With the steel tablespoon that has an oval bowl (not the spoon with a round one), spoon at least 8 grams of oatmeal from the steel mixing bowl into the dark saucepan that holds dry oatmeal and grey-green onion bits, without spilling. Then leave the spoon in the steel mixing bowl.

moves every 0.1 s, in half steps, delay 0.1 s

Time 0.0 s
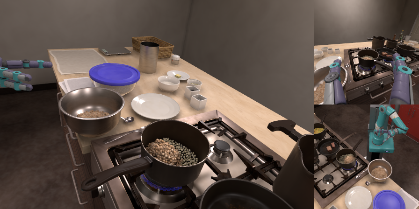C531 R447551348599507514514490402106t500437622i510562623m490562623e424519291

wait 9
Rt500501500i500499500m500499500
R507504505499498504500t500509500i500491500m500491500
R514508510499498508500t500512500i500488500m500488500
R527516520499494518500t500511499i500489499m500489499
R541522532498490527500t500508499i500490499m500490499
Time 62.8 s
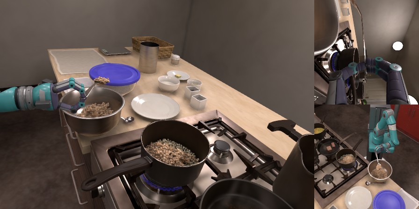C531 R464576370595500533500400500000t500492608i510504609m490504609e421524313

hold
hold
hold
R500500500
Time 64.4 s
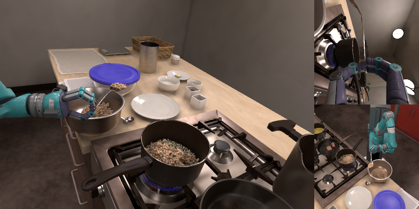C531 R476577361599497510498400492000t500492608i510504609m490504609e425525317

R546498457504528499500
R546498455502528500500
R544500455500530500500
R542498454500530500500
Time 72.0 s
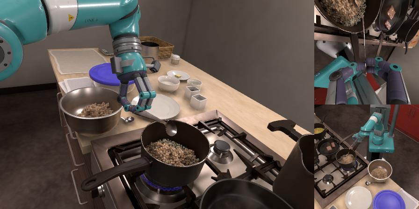C531 R500560339536577447570440460000t500492608i510504609m490504609e446526314

R461494538481456479500
R456504543481454481500
R452508545483454482500
R449510542485454482500
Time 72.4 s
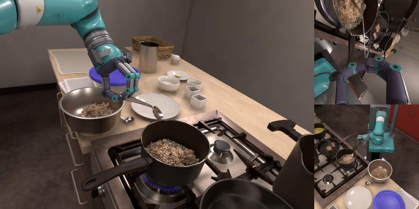C531 R493560347561564453568428490000t500492608i510504609m490504609e436523311

R449510540485454482500
R449508536485454482500
R446508534487454480500
R446508532489454479500
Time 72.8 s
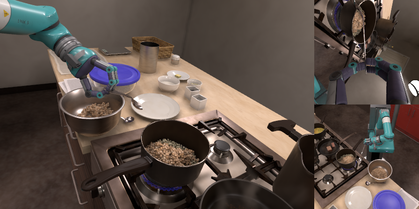C531 R482561356582549471555419521000t500492608i510504609m490504609e430522307

R448508530489454481500
R447510528489454481500
R445510524491454479500
R445512522491458479500
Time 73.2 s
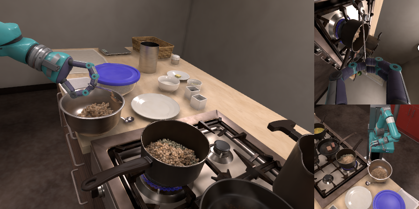C531 R471563363594534499531415543000t500492608i510504609m490504609e426520302

R450518519491462483500
R462532518492470489500
R472546514493482495500
R483562510492494503500
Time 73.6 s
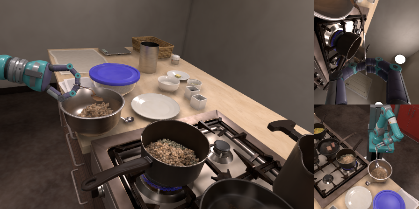C531 R461568368595524521509416553000t500492608i510504609m490504609e423521302

R493572509491504507500
R499570506493506507500
R501564508493504505500
R501552510492498501500
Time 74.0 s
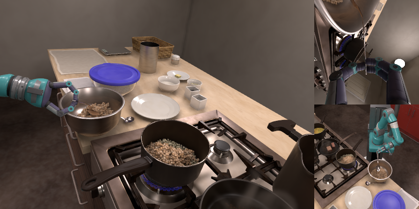C531 R460583370594528519512419558000t500492608i510504609m490504609e420524312

R502542512493494497500
R502528512495492495500
R499518510495490493500
R501512506497492494500
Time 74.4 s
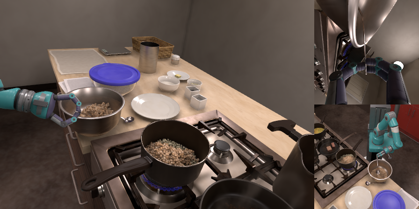C531 R460591372594526521508422562000t500492608i510504609m490504609e419527318

R501506504497494496500
R501502504
hold
hold
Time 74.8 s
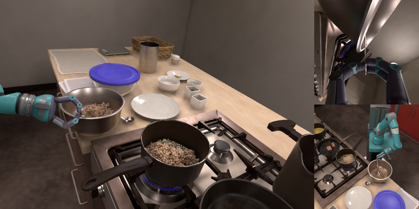C531 R460592373594524525503423563000t500492608i510504609m490504609e418527319

hold
hold
hold
hold
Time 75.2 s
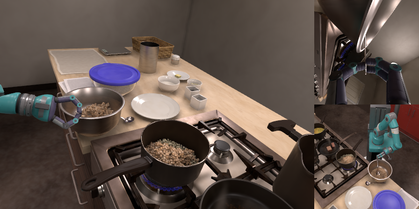C531 R460592373594524525503423563000t500492608i510504609m490504609e418527319

Rt500511492i500492495m500491494
Rt500504497i500497498m500497498
Rt500499500i500501500m500501500
Rt500498500i500502500m500502500
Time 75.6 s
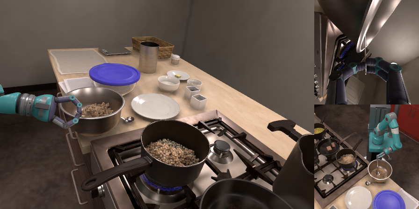C531 R460592373594524525503423563000t500492608i510505610m490504609e418527319

Rt500497500i500503500m500503500
Rt500496500i500504500m500504500
Rt500488501i500513500m500513500
Rt500490500
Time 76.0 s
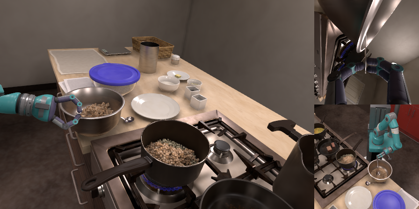C531 R460592373594524524503423563009t500486609i510510610m490509609e418527319

Rt500493499
Rt500499500
Rt500501500
Rt500501500
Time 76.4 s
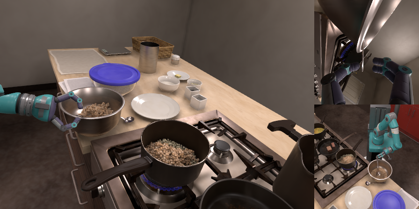C531 R460592373594524524503423563024t500479609i510519610m490518609e418527319

Rt500498500i500502500m500503500
R496498499t500492500i500508500m500508500
R489498495t500497500i500503500m500504500
R479494493t500491500i500510500m500510500
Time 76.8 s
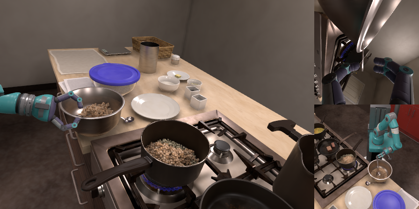C531 R459592373594524524503423563032t500476609i510523610m490522610e418527319

R471490492t500489505i500516509m500516509
R467482493499500504500t500481513i500518513m500518513
R466472491497502510500t500482512i500513510
R471460492495502519500i500506505m500506505
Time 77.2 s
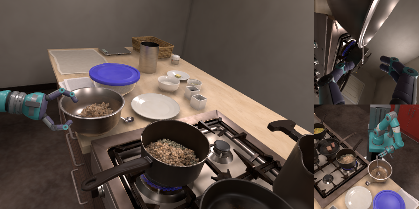C531 R453589371593526524505423564064t500461618i510540620m490540620e417525314

R479450493494500527500i500505502m500505502
R483440496493498533500
R488436498491500536500
R490442497490500532500
